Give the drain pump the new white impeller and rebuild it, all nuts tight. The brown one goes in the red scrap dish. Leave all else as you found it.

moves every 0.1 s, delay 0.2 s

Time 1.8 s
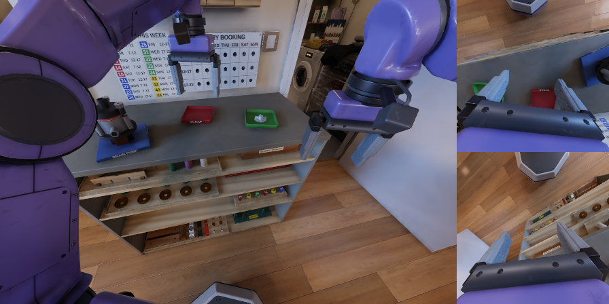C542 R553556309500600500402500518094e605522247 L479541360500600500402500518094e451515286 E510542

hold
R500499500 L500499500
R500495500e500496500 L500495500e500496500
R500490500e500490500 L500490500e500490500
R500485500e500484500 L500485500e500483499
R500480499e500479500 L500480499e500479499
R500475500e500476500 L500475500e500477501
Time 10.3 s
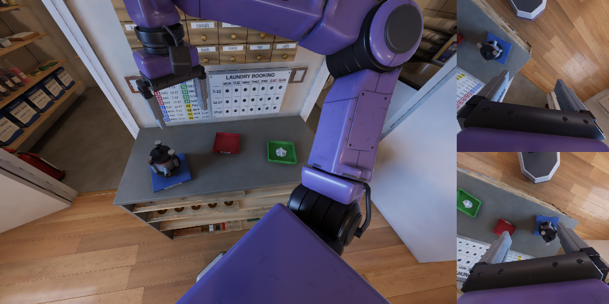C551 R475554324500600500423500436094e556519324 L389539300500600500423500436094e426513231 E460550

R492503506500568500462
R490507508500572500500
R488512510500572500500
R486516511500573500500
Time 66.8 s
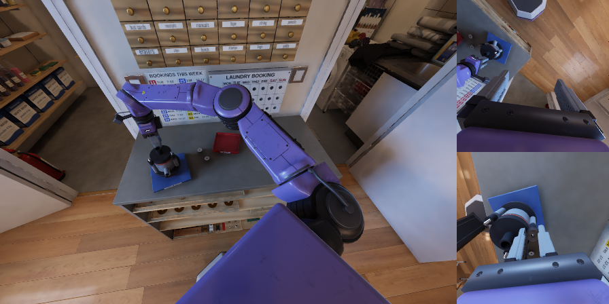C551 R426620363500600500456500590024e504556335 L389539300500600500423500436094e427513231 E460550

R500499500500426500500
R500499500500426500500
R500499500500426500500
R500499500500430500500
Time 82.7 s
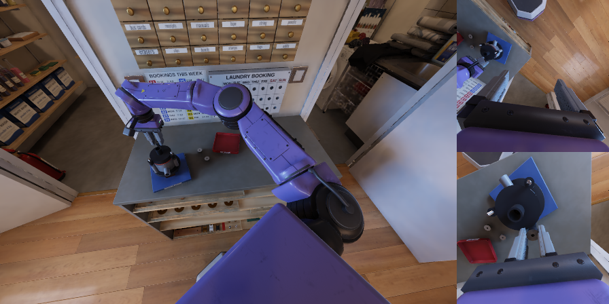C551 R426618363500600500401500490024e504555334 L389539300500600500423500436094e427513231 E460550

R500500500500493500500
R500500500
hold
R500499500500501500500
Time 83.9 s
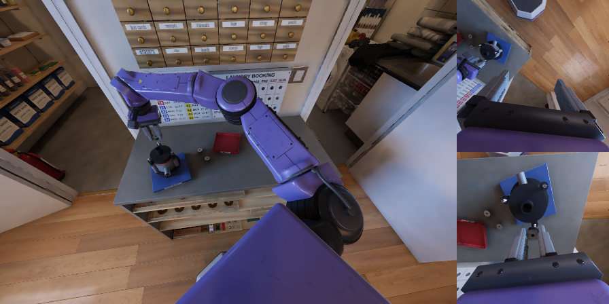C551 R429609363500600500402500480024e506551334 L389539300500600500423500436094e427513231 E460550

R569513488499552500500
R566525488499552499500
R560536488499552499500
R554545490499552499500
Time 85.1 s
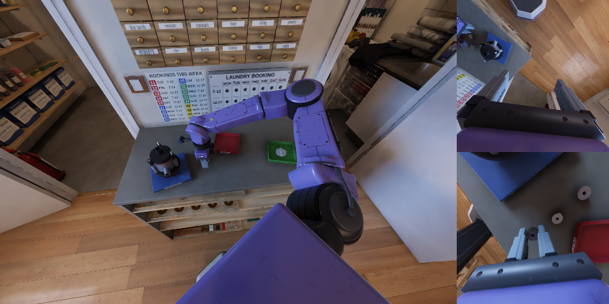C551 R475647354500600500510500600024e552558347 L389539300500600500423500436094e426513231 E460550

R500514500
hold
hold
hold
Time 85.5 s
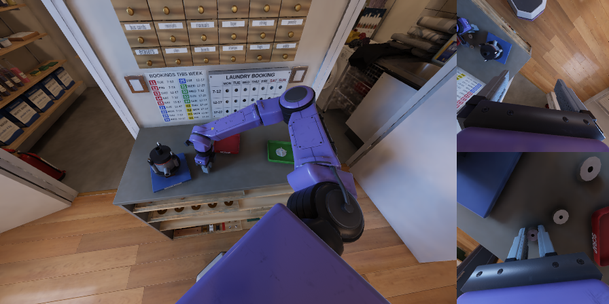C551 R475656354500600500532500595023e550563348 L389539300500600500423500436094e426513231 E460550

R500500500500500500515
hold
hold
hold
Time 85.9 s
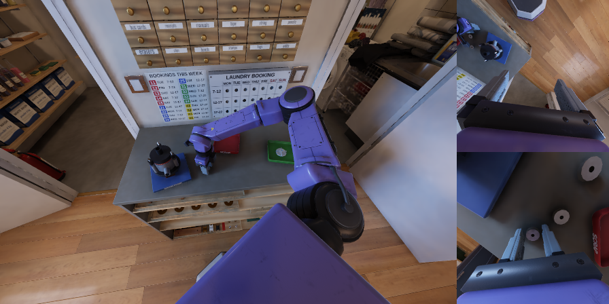C551 R475656354500600500532500595038e550564348 L389539300500600500423500436094e426513231 E460550

R500497500
R500491500
R500483500
R500476499
R500467499500504500540
R498457500500511500540
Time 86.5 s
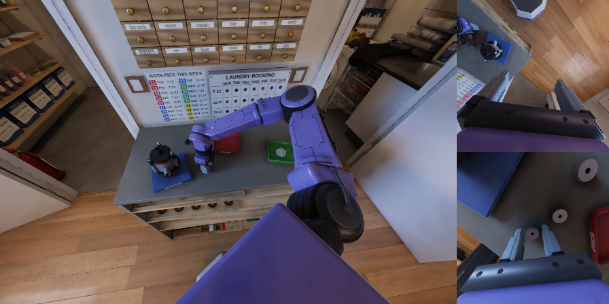C551 R475653354500600500532500595038e551562348 L389539300500600500423500436094e427513231 E460550

R494448500500516500540
R488442500500519500520
R480441498500520499500
R471442498500520499500
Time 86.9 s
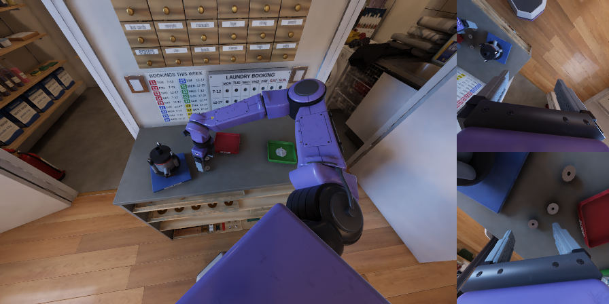C551 R475640354500600500541500591082e554557347 L389539300500600500423500436094e426513231 E460550

R462448497500520499500
R454455497500520500500
R447464496500520500500
R441473496500520500500
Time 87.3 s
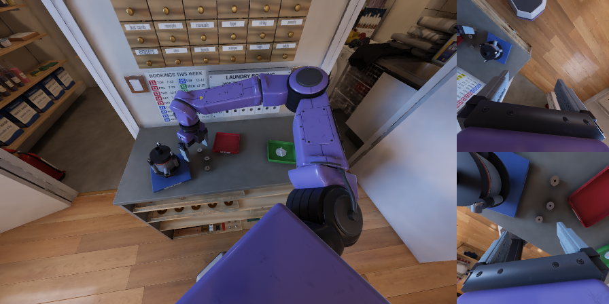C551 R466619354500600500562500579094e548549345 L389539300500600500423500436094e426513231 E460550

R440483496500520500500
R441493496500520500500
R449503497500519501500
R461511498501519501500
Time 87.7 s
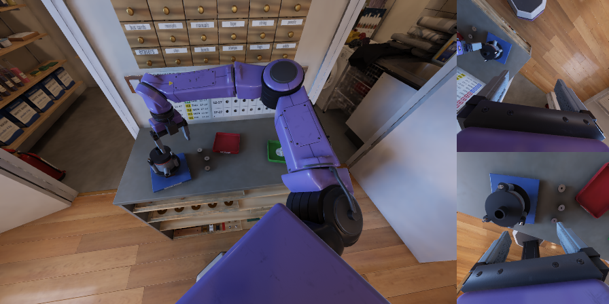C551 R447609353501600500579500561094e529545342 L389539300500600500423500436094e426513231 E460550

R476513499501516501500
R489509500
hold
hold
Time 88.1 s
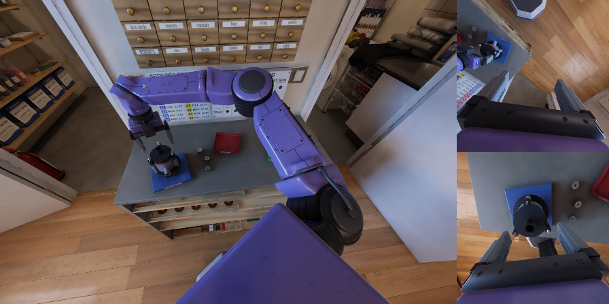C551 R432610352501600500591499541094e514548338 L389539300500600500423500436094e427513231 E460550

hold
hold
R500509500
R500519501
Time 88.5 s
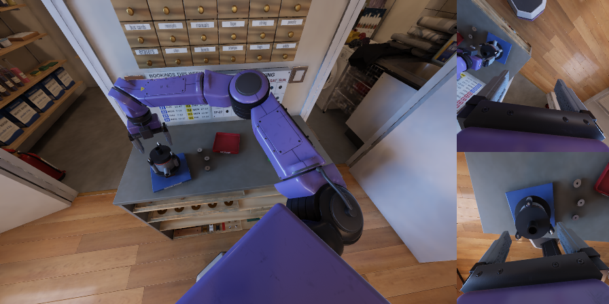C551 R431611352500600500592500538094e513549337 L389539300500600500423500436094e426513231 E460550

R500530501
R500534501
R500536500
R500534500
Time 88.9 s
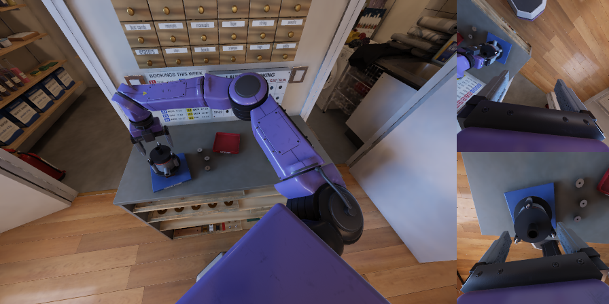C551 R430617352500600500592500539094e513551338 L389539300500600500423500436094e426513231 E460550

R500529500
R500524500
R500517499
R500512500
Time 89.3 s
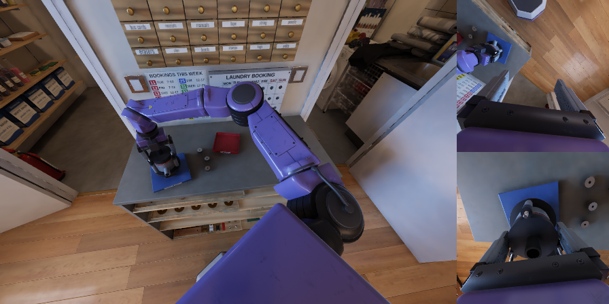C551 R430629352500600500592500539094e512557339 L389539300500600500423500436094e427513231 E460550

hold
hold
R500500500
R500500500500500500460
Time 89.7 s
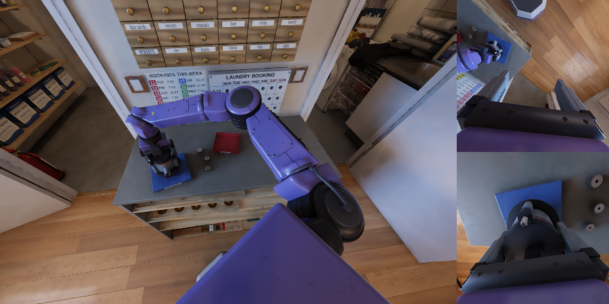C551 R430634352500600500592500539094e511559340 L389539300500600500423500436094e427513231 E460550

R500500500500500500460
R500500500500500500460
R500500500500500500490
R500498500500500500490
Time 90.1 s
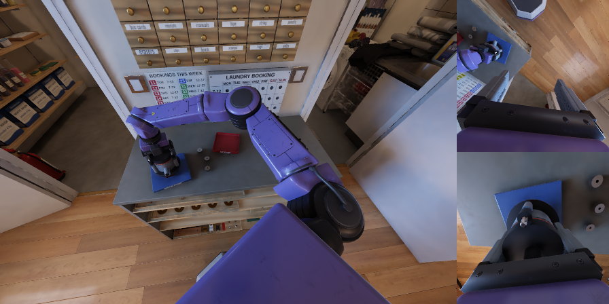C551 R430634352500600500592500539084e511559340 L389539300500600500423500436094e426513231 E460550

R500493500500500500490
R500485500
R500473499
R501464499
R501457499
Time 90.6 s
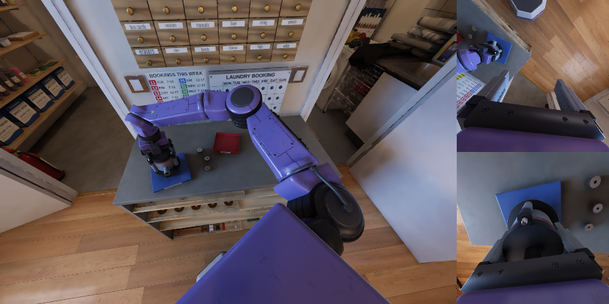C551 R431631352500600500592500539085e512559339 L389539300500600500423500436094e427513231 E460550

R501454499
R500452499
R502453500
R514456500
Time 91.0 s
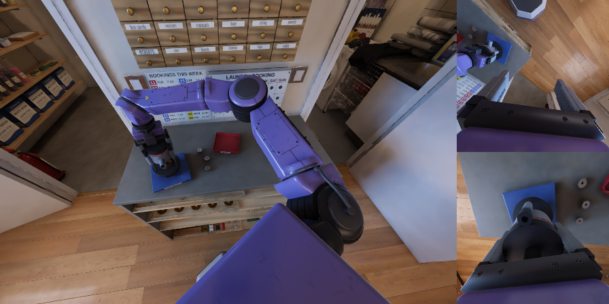C551 R431617352500600500592500539085e513552339 L389539300500600500423500436094e427513231 E460550

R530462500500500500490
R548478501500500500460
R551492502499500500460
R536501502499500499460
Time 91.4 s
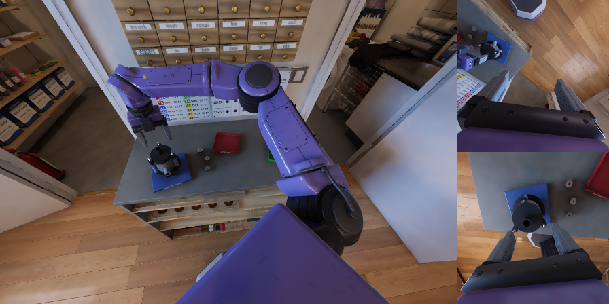C550 R437602352500600501592500539076e518544338 L389539300500600500423500436094e427513231 E460550

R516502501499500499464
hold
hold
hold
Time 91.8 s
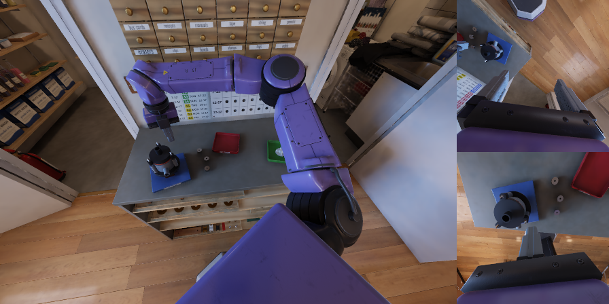C551 R447601352500600500592500539000e530542340 L389539300500600500423500436094e426513231 E460550

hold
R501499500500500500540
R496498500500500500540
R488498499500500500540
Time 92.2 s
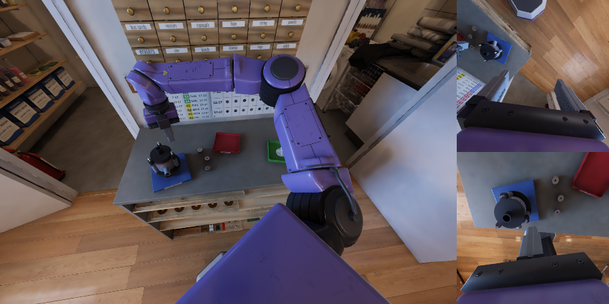C551 R447601352500600500592500539000e530542341 L389539300500600500423500436094e426513231 E460550

R479503499500500500540
R472510499500500500540
R468518499500500500518
R468523499
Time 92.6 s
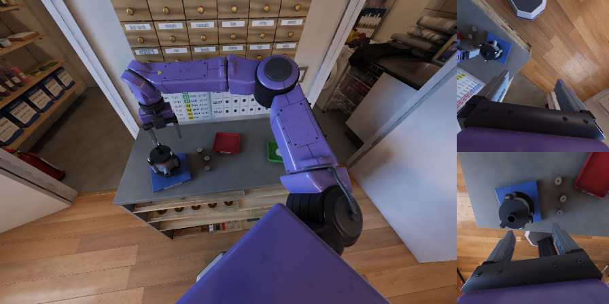C551 R443602352500600500592500539086e527542340 L389539300500600500423500436094e426513231 E460550

R473524499
R480521500
R489514500
hold
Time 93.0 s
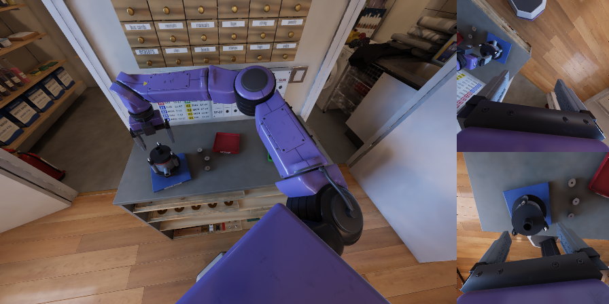C551 R433609352501600499592499539094e516547338 L389539300500600500423500436094e427513231 E460550

hold
hold
hold
R500508500
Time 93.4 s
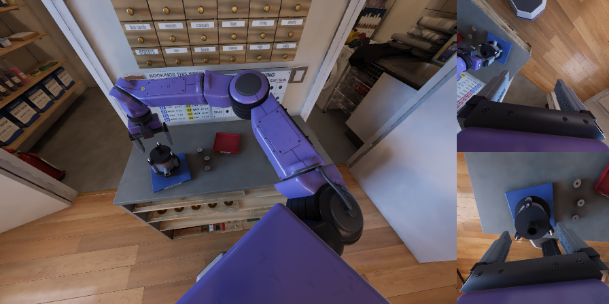C551 R431612352500600500592500539094e513549337 L389539300500600500423500436094e426513231 E460550

R499518499
R499529499
R500534500500499500500
R500535500
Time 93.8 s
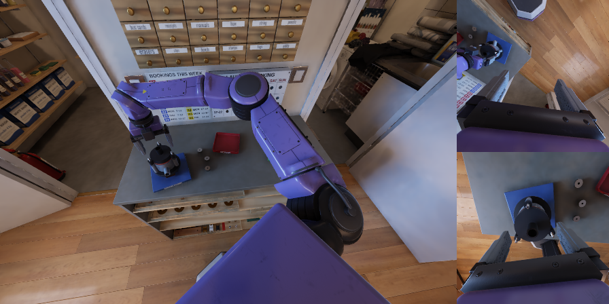C551 R431615352500600500592500539094e513550338 L389539300500600500423500436094e427513231 E460550

R500534500
R500529500
R500524500
R500517500
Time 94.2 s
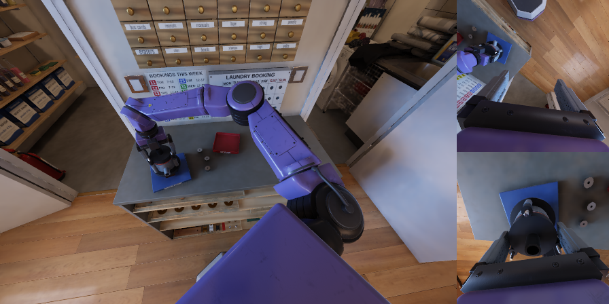C551 R431627352500600500592500540094e512556339 L389539300500600500423500436094e427513231 E460550

R500511500
R500506500
hold
hold
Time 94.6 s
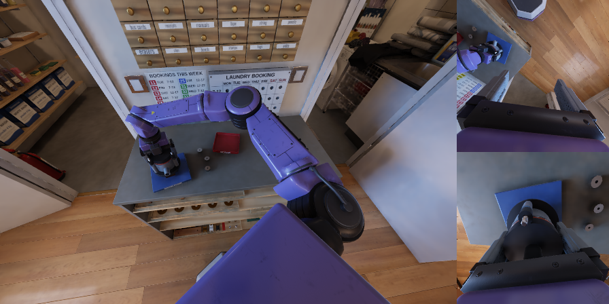C551 R430633352500600500592500540094e511559340 L389539300500600500423500436094e427513231 E460550

hold
R501499500500500500460
R501500500500500500460
R500500500500500500460
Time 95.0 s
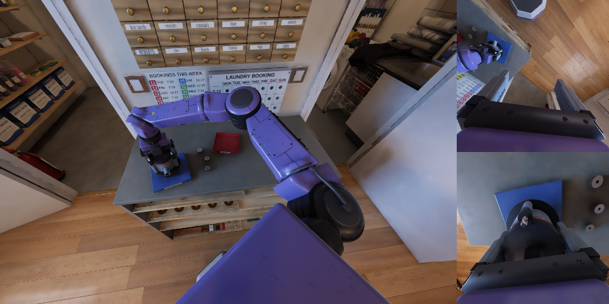C551 R430634352500600500592500540093e511560340 L389539300500600500423500436094e427513231 E460550

R500500500500500500490
R500496500500500500490
R500489500500500500490
R500479500
R500468500
R501461500
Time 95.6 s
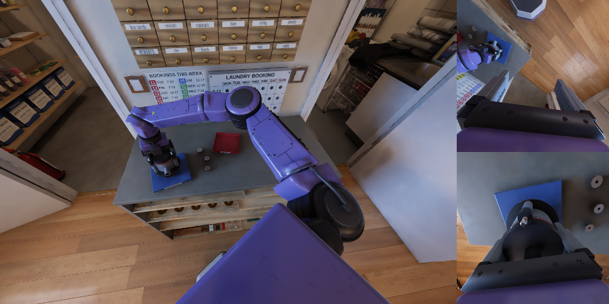C551 R431633352500600500592500539084e511559340 L389539300500600500423500436094e427513231 E460550

R500455500
R500453500500500500500
R500452500
R508454500
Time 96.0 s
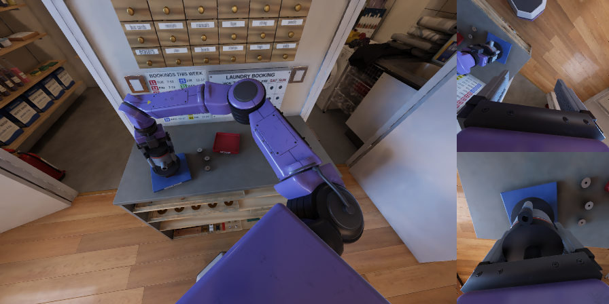C551 R431621352500600500592500539084e513553339 L389539300500600500423500436094e427513231 E460550

R522457500
R539467500
R554482501
R563498501
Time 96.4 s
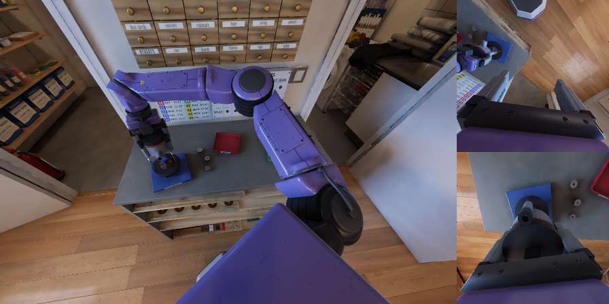C551 R433605352500600500592500539084e516546337 L389539300500600500423500436094e427513231 E460550

R567510502
R566516502
R565520501
R563522501
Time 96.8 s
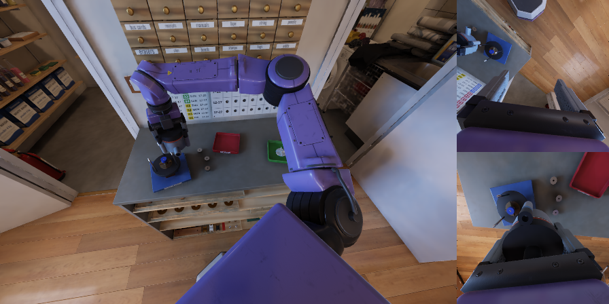C551 R452602352499600500592501539084e536542342 L389539300500600500423500436094e426513231 E460550

R562525500
R562527501
R561530501
R560532501
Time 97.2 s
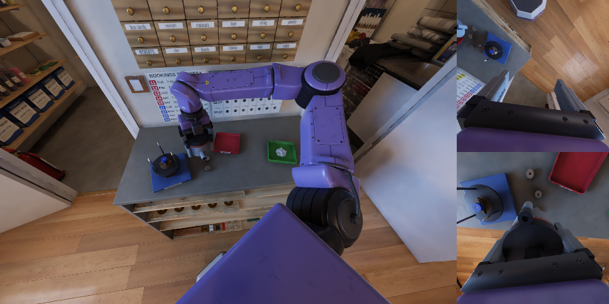C551 R475610353500600500592500539084e558547343 L389539300500600500423500436094e427513231 E460550

R558534501
R556536500
R555538500
R551541500
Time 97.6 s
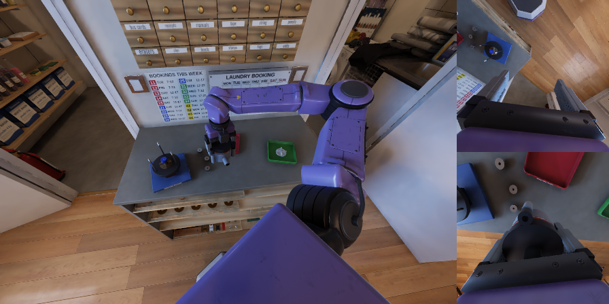C551 R495620354500600500592501539084e578557339 L389539300500600500423500436094e426513231 E460550

R547544500
R538545500
R528543499
R516537499
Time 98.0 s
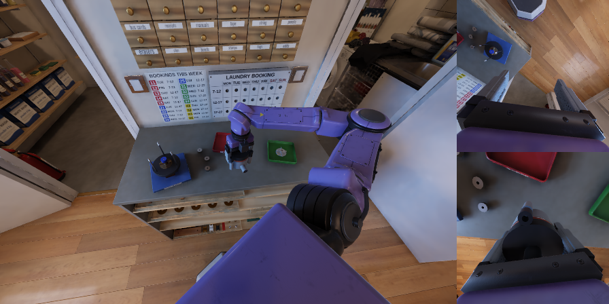C551 R513634354499600500592501539084e593572330 L389539300500600500423500436094e426513231 E460550

R507529499
R502519500
hold
hold
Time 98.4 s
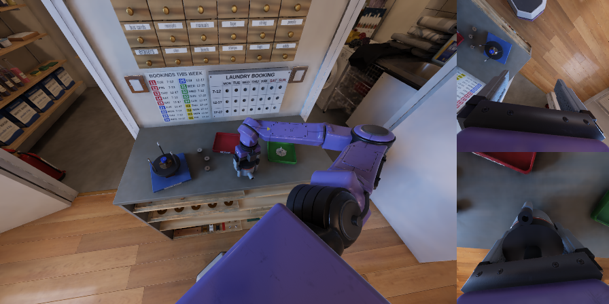C551 R521648354500600499592500539084e598578325 L389539300500600500423500436094e426513231 E460550

R500499499
hold
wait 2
R500500499500500500510
hold
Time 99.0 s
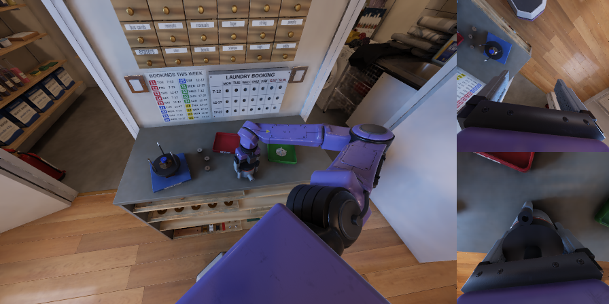C551 R521651354500600500592500539084e598578325 L389539300500600500423500436094e426513231 E460550

hold
R500500500
R500498500
R499492502
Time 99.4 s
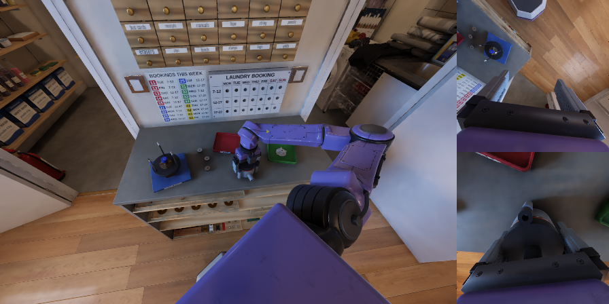C551 R521651354500600500592500539094e598578325 L389539300500600500423500436094e426513231 E460550

R499482502
R499468502
R499457501
R500447500
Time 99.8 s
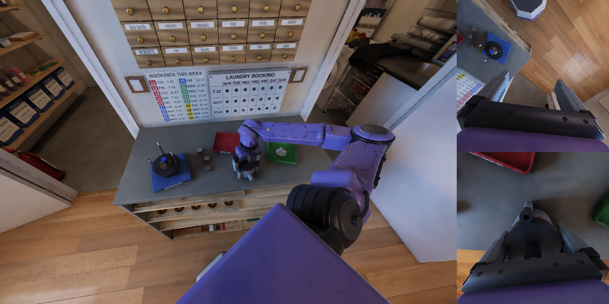C551 R521647355500600500592500539094e598578325 L389539300500600500423500436094e426513231 E460550

R497443500500502500460
R484446499500514500460
R468453499500527500460
R452463499500538499474
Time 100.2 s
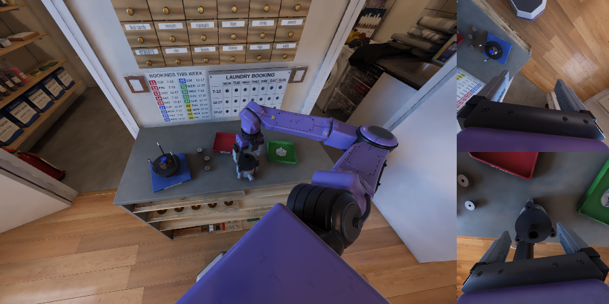C551 R520629355500600500592500538079e599579324 L389539300500600500423500436094e426513231 E460550

R443472499500541500500
R437479497500542500500
R435483497500541501500e442464526
R434485497500541501500e439471522
